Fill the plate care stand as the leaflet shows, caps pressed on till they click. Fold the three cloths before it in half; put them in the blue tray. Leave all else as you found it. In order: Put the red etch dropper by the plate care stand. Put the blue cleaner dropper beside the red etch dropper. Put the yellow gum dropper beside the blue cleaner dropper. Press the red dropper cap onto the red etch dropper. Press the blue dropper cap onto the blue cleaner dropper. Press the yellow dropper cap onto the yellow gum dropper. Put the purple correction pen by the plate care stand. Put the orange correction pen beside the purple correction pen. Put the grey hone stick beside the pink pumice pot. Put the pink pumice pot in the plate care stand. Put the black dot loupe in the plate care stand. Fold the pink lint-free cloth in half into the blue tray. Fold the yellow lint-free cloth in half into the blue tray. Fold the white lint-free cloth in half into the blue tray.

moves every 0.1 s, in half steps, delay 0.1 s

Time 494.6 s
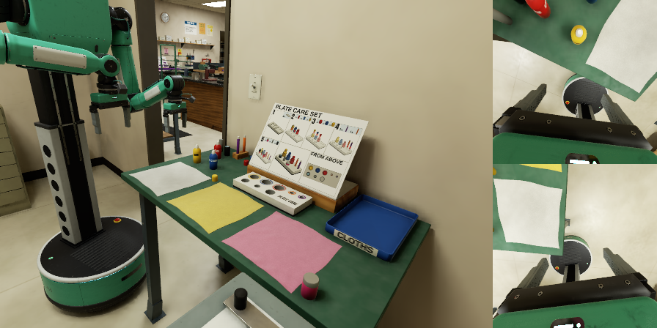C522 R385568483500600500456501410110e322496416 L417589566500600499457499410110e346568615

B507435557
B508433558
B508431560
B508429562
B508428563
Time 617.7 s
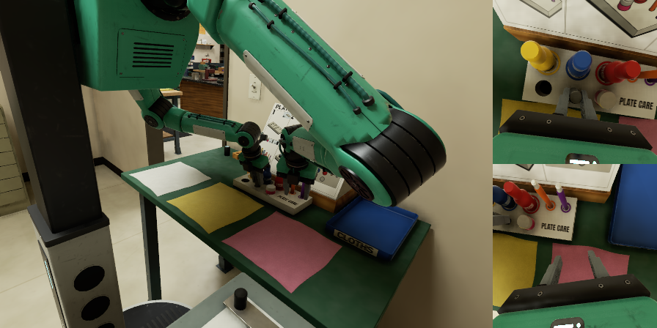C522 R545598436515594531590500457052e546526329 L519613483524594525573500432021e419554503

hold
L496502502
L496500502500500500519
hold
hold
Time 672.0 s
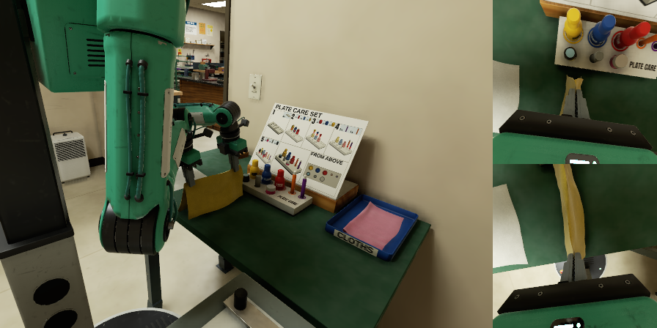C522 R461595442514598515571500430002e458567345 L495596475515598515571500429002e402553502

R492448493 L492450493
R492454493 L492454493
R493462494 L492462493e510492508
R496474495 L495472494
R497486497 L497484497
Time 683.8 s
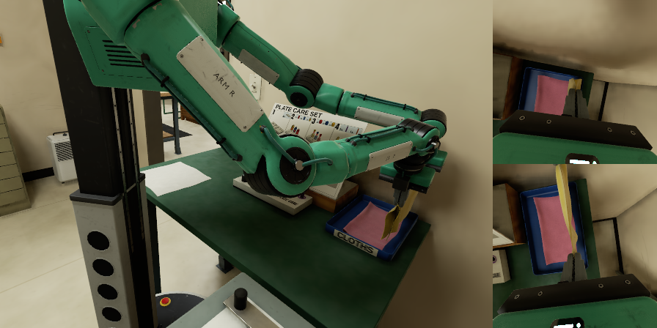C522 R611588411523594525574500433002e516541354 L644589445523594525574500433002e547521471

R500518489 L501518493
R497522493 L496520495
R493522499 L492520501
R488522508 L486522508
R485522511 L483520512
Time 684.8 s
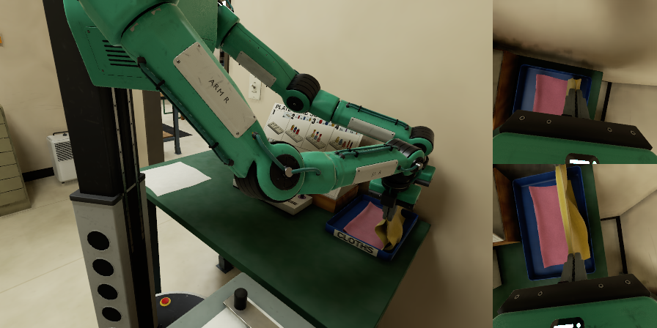C522 R607601414523594526574500433002e512544356 L640602448523594525574500433002e545524470

R475524518 L476524520
R478524519 L476524520
R477524517 L478522519
R477522517 L478522519e495510518
R477520517 L477520517
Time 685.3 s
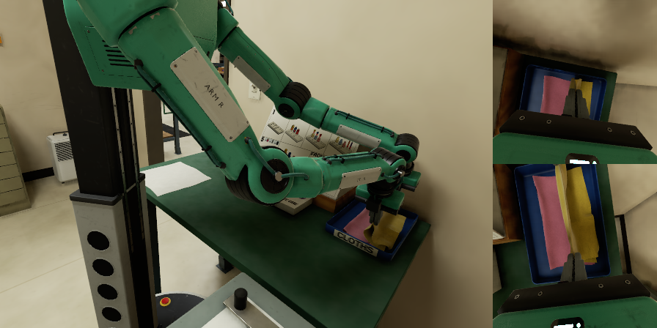C522 R602608419523594526574500433002e508547358 L634609453523594525574500433002e540531476

R477520517 L476518520
R477518517 L476518520
R477516517 L478518519
R477518517 L479516516
R479518516 L479516516
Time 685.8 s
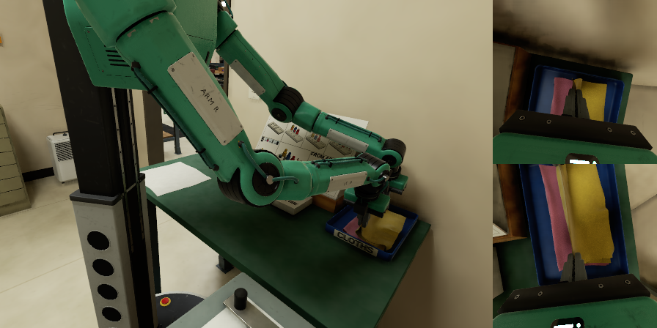C522 R596615424523594526574500433002e504550361 L628616459523594525574500433002e535537485

R480514513 L481514515
R483510510 L484512514
R488506508 L489506509
R493502503 L492502506
hold
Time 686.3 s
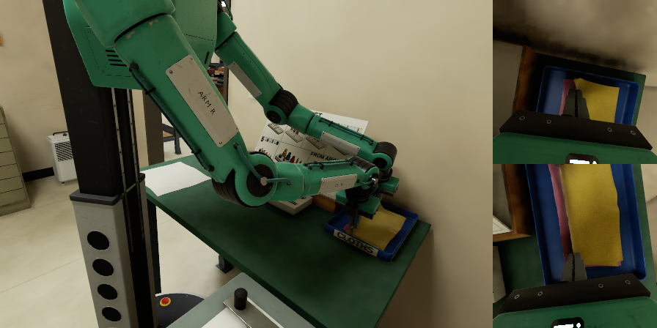C522 R593618428523594526574500433002e502552363 L625619462523594525574500433002e532539488

L497498499
R497498497
hold
hold
hold
R497498497498500501510 L497496499502500499510
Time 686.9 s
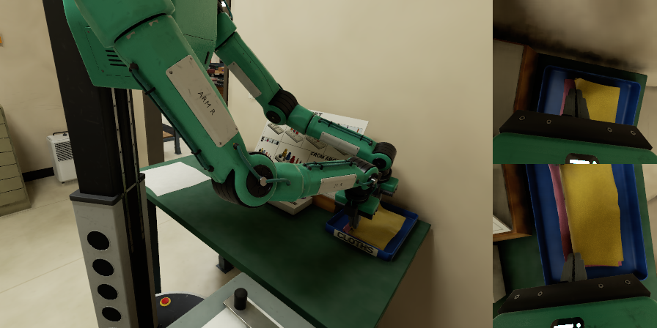C522 R592618428523594526574500433002e502552363 L625619462523594525574500433002e532540488

hold
hold
R498496501
R498496501502500499514 L497496499500500500514
R497496499
R498496496500500500514 L497494499500500500514
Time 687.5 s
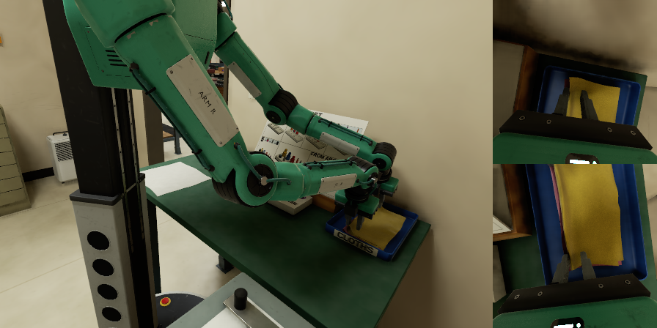C522 R592618428523594525574500433026e502552363 L625619462523594525574500433026e532540488

R499494498 L497494499
R497494499500500500510 L497494499500500500510
R497494499
hold
L497496499
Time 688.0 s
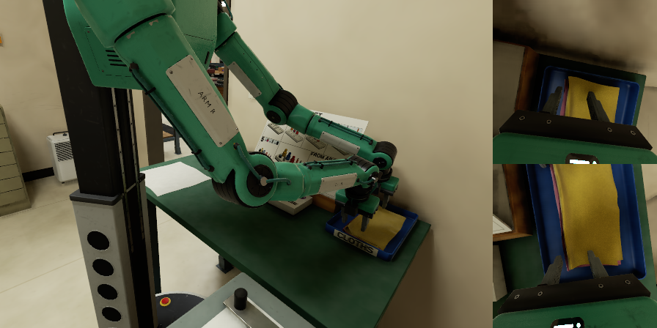C522 R592617427522594525574501433050e502552363 L625618462523594525574500433050e532540488

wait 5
R497496497 L497496497
hold
hold
hold
R500480496 L498478496
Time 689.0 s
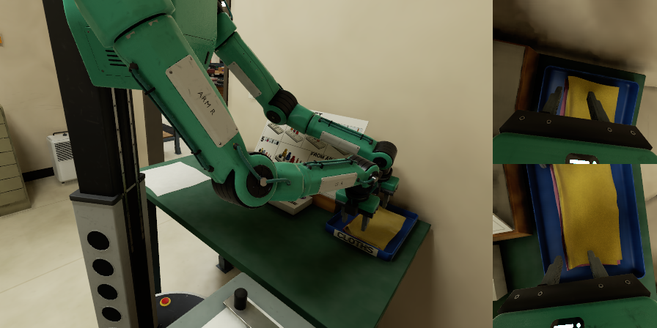C522 R592617427522594525574501433050e502552363 L625618461523594525574500433050e532540488

R500458491 L499456492
R498442486 L498440486
R492436482 L493436479
R472436477500508500500 L482436469501508502500
R448442477499518503500 L470442458499520503500
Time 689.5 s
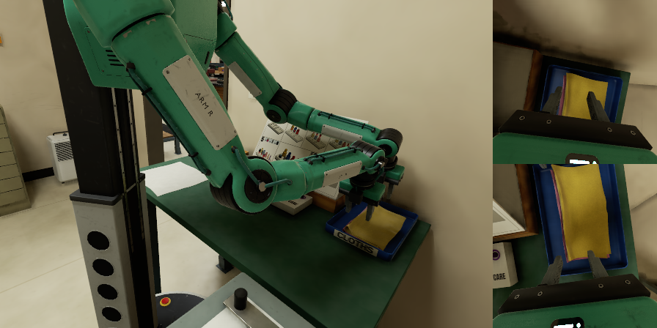C522 R592604424523594525573500432050e502552358 L624605458523594525573500432050e532539491

R429452479497526503500 L460450450499526503500
R419458480497528503500 L451456445500528504500e494502511
R410464481498530505500 L445464446498530505500e494502511
R408468484498530505500 L444468448498530505500e490506513
R419478499498530505500 L446476458498530505500
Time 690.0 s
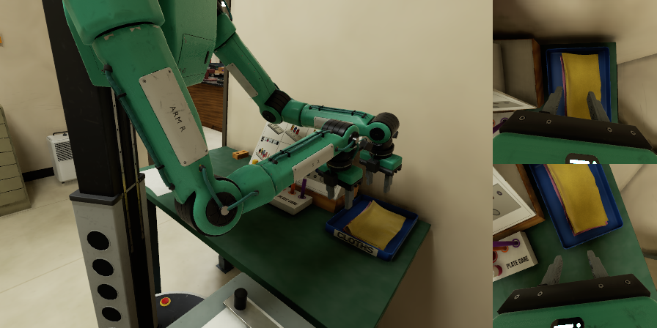C522 R569591418526595517551501414050e483562352 L611592443526595517551501414050e528541497

R432486515498532505500 L447484469498530505500
R438492528498532505500 L446490478498530505500
R439496534498530505500 L445494481498530505500
R436496538498530505500 L443496481500530504500
R436496538498530505500 L443496480500530504500
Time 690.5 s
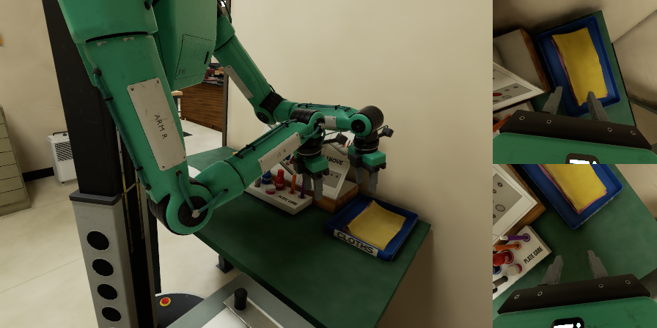C522 R553589423525596509527502404050e473565359 L598590436525596508527501404050e524543502

R436496538498530505500e464502542 L443496480498530505500
R437498535498530505500 L442496482498530505500
R440498533497528503500e470500535 L446496482498528505500
R446498531497524503500e488500516 L451496485500526504500
R458496523499520503500e497500508 L461498487500520504500
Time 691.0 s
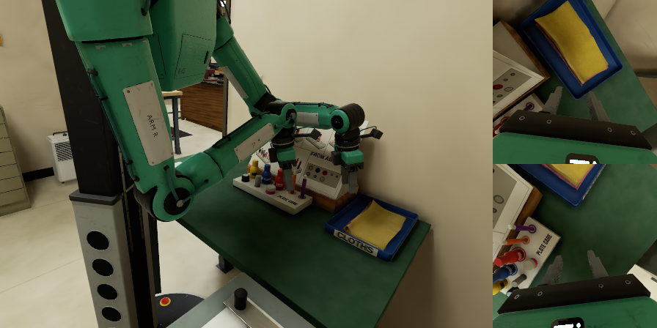C522 R536588433522597500499500400050e462566371 L583589432522597500499500400050e520545508

R467498515499514503500e502500504 L471498489499514503500
R482498508501508502500e504500500 L482498495498508501500
R492498501 L493498499500504500500
hold
hold
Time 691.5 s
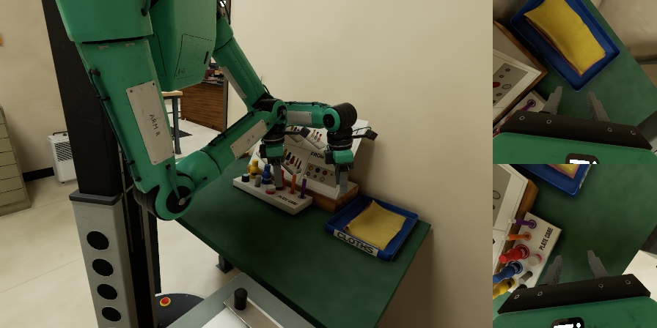C522 R531588437521598498490500401050e462566371 L578589430521598498490500401050e518545510

hold
hold
Re513498494
Re530498478
R499498498e543496468
Re534496478 L498498496
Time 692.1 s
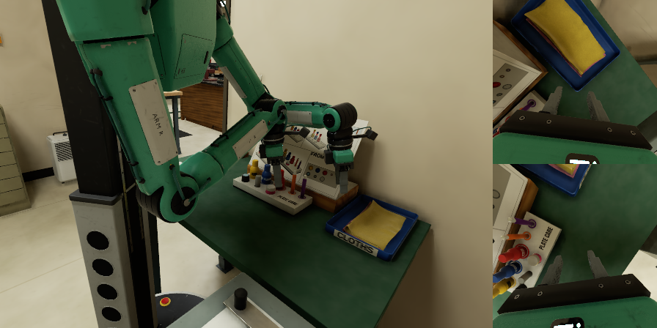C522 R531588437521598498490500401050e467566367 L578589430521598498490500401050e518545510

hold
hold
R497498499500500500500
hold
hold
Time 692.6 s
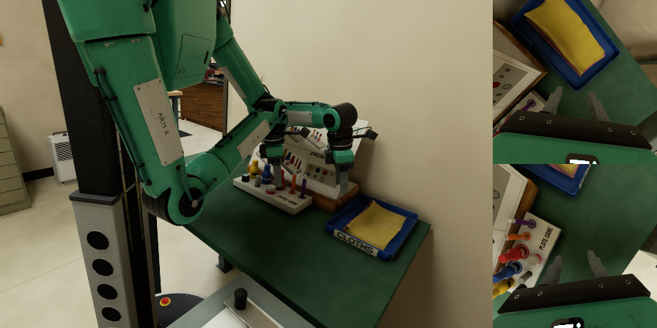C522 R531588437521598498490500401050e468565366 L578589430521598498490500401050e518545510

B498499502
B492496513
B482490529
B472484545
B465480557
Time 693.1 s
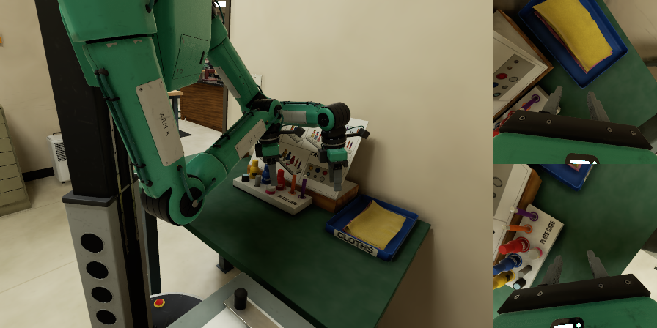C522 R525588440520598499496500400050e467565366 L573589437520598499496500400050e510545512

B461477565
B460477567
B462478563
B467481554
B474485543
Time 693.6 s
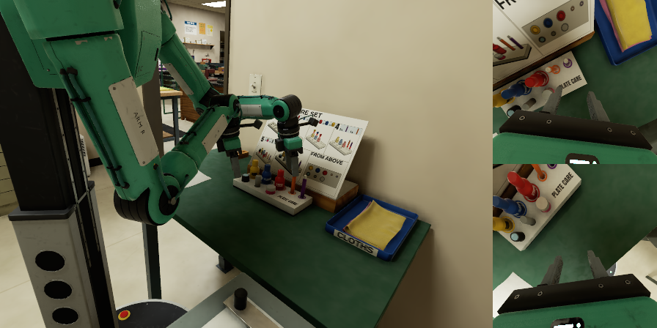C522 R493588449520598504521500402050e456565363 L540589458521598504521500402050e459545515

B484491527
B493498511
B495504510
B490509522
B484514537
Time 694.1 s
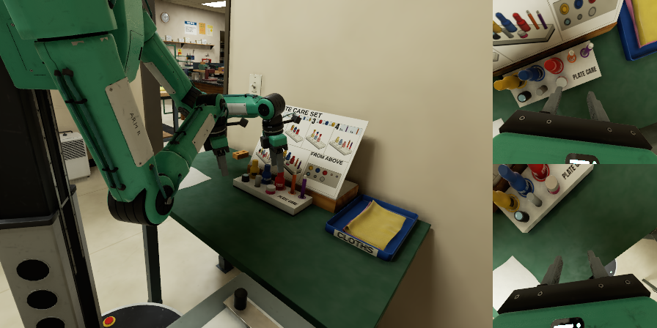C522 R485588454519598506529500404050e453565365 L531589466519598506529500404050e443545517

B477519549
B472522559
B468525567
B467526571
B466526573
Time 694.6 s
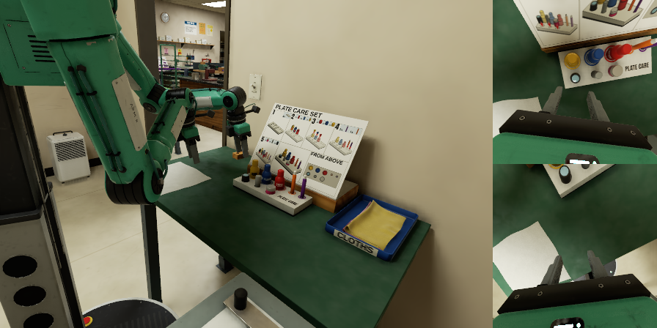C522 R454588475518598510548500412050e444565379 L497589496518598510547500412050e408545528

B467525571
B469524567
B473521558
B478518547
B484514536
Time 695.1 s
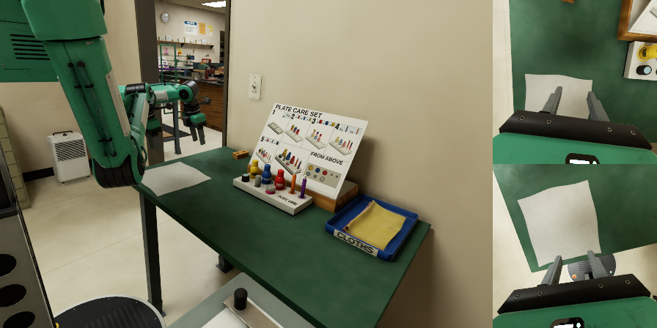C522 R415588492516598514568500426050e428565397 L451589523516598514567500426050e356545531

B491508522
hold
hold
hold
hold
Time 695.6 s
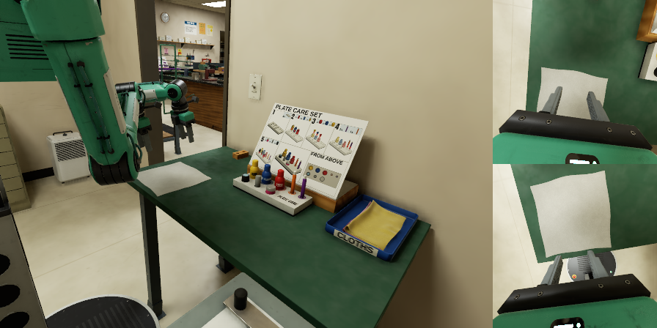C522 R408588494514598515572500430050e423565402 L442589527514598515571500430050e342545530

hold
hold
hold
hold
hold
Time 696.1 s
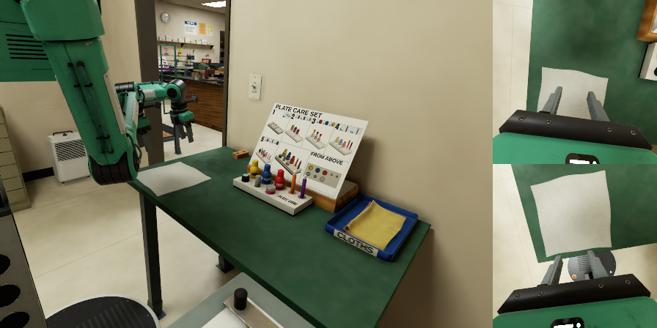C522 R407588494515598515572500430050e423565402 L441589527515598515571500430050e341545530

hold
R499514498 L499514498
R501532497 L501532497
R503546497 L504546498
R504554498 L504554498
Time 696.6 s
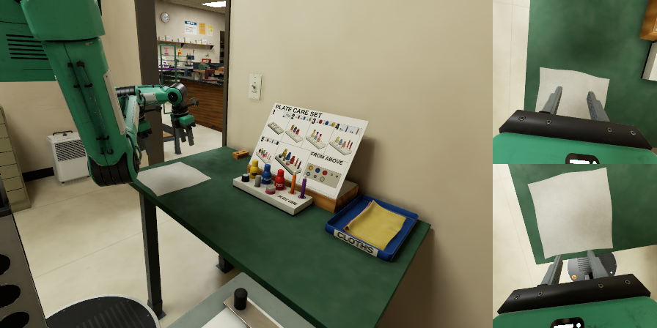C522 R407594495515598515572500430050e423566400 L442595528515598515571500430050e341546529

R504562498 L504560498
R504564498 L504562498
R505564498 L504564498
R505562498500502500500 L504564498
R503556497e505500498 L504558498
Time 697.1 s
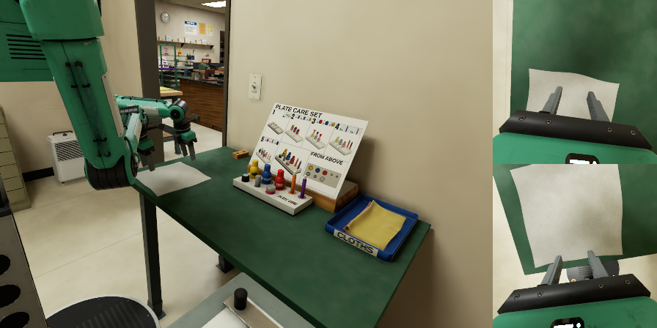C522 R408612495515598514571499430050e423566397 L443613528514598515571500430050e342550524

R501548497 L502548499
R501538497 L500536500
R499530498 L499528498
R499522498 L499520498
R499516498 L499514498
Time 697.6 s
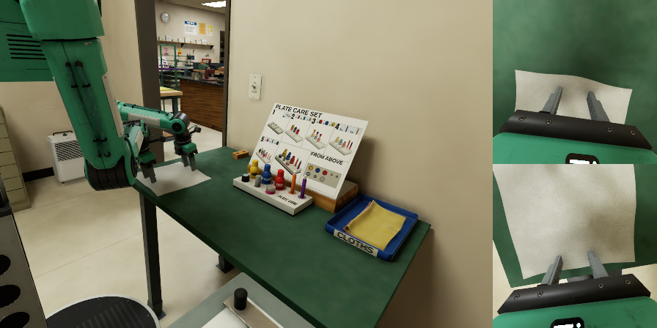C522 R409622495515598514571499430050e423566397 L443623528515598515571500430050e343552521

R499508498 L499510498
R499504498 L500506496
R498504496 L501502497
L499502498e505496506
hold
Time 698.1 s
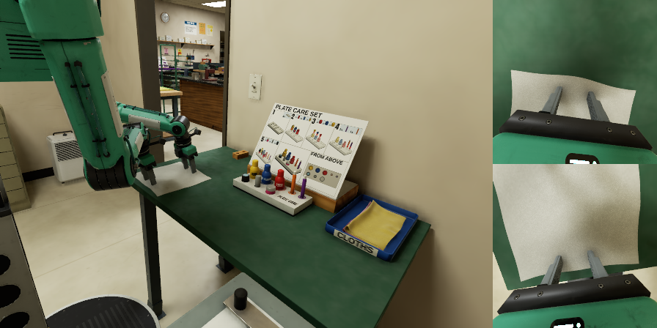C522 R409623495515598515571500430050e423566397 L443625528515598515571500430050e344552521

hold
hold
R499504498500500500490 L499502498500500500490
R499504498500500500490 L499504498500500500490
R500504496500500500496 L499504498500500500490
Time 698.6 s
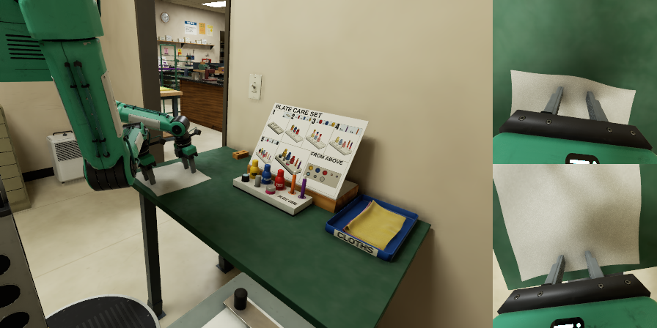C522 R408623495515598515571500430040e423567397 L443625528515598515571500430040e344552521

hold
hold
R500504496497500499493 L499504498500500500493
hold
R501504497500500500500
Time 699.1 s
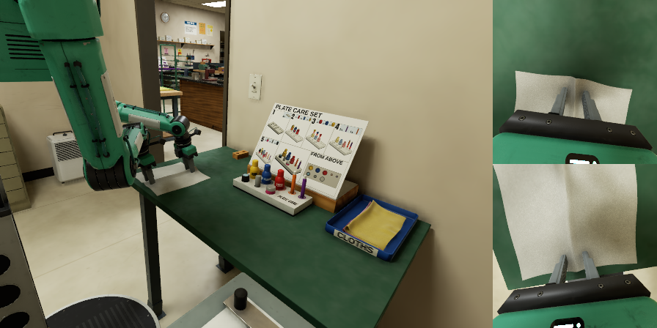C522 R408623495515598515571500430030e423567397 L443625528515598515571500430030e344552521

R500504496500500500494 L499504498500500500494
hold
R500504496500500500493 L499504498500500500493
hold
hold
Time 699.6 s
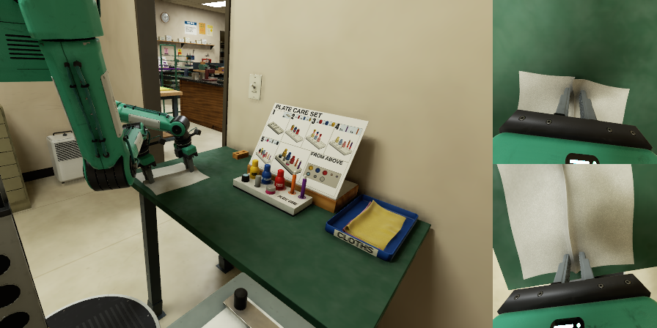C522 R408623495515598515571500430018e423567396 L443625528515598515571500430018e344552521

R502504495498500501494 L499504498501500502493
hold
L499504498500500500500
R501504497499500498495 L499504498500500500495
hold
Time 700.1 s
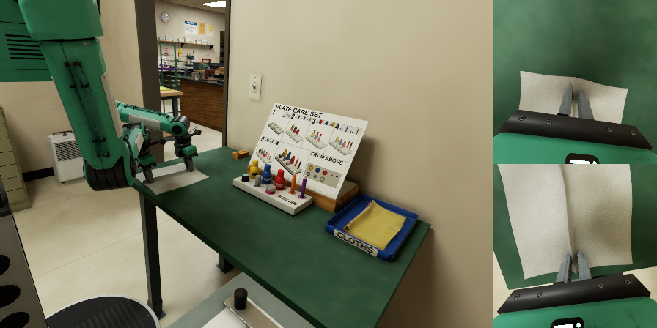C522 R408623495515598515571500430006e423567397 L443625528515598515571500430004e344552521

R501504497500500500503 L497504499500500500504
R501504497500500500495 L497504499500500500495
hold
hold
hold
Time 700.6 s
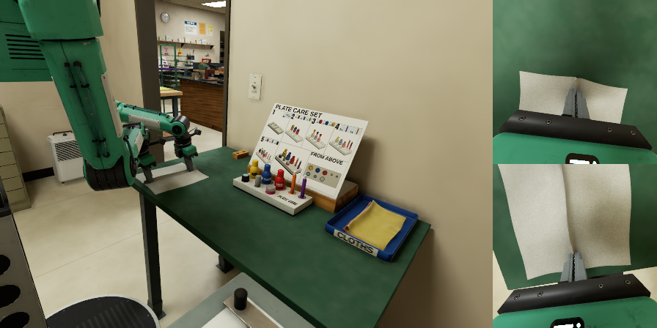C522 R408623495515598515571500430002e423567397 L443625528515598515571500430002e344552521

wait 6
R500494496 L498492501
R501482497 L498480501
R499468498 L499466498
R499458498 L498458496
R499458498 L498456496
R499458498 L499458498
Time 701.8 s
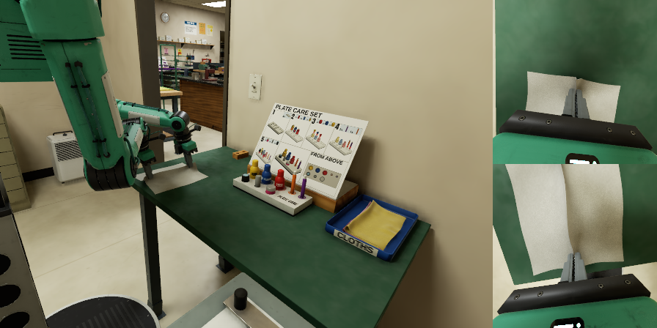C522 R409618495515598515571500430002e423567396 L443619528515598515571500430002e343551523

R501456497e508498507 L500456500
R501454497e509498509 L499454498
R499452498e505498511 L500452496
R497448499 L499448494
R498446496 L498446495
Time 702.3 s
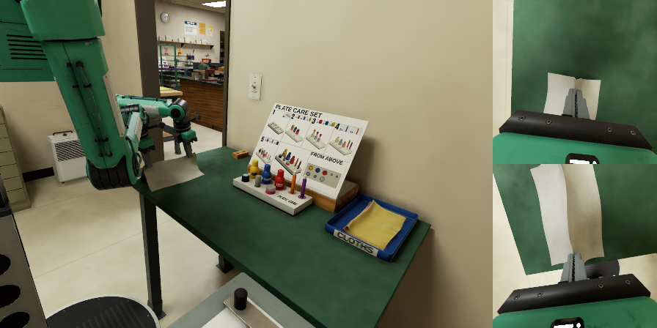C522 R408604495515598515571500430002e424566398 L443605528515598515571500430002e342548526

R499448492 L497448493
R496452482 L494452483
R494454472 L494454472
R491460460 L493458459
R490466452 L491464451e505500498
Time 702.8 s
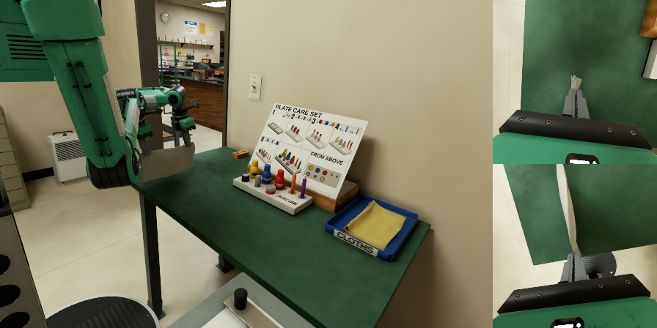C522 R408592492515598515571500430002e423566398 L442593525515598515571500430002e342547528

R491468449 L490470448
R491470449 L491468449
R490472454 L492472453
R492476458 L493476459
R493480466 L495480465
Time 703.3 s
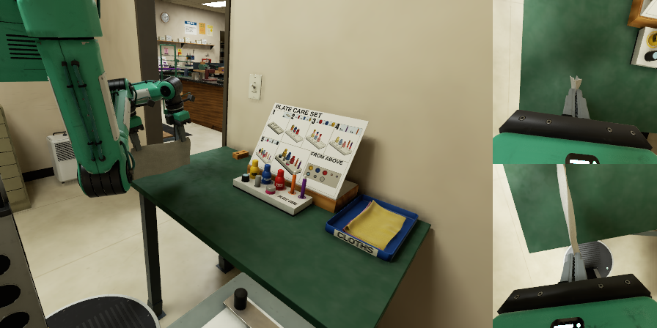C522 R405583478515598515571500430002e422568388 L439584511515598515571500430002e343549525

R495484474e507500490 L497484473
L497490484
L498496495
R499500498
hold
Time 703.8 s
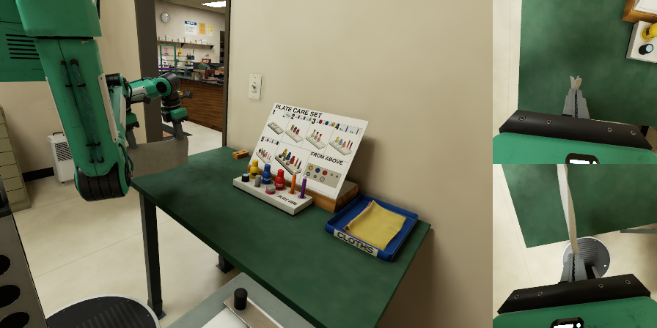C522 R404580474515598515571500429002e423568387 L439581506514598515571500430002e344549524

hold
hold
hold
hold
R499500498 L499500498
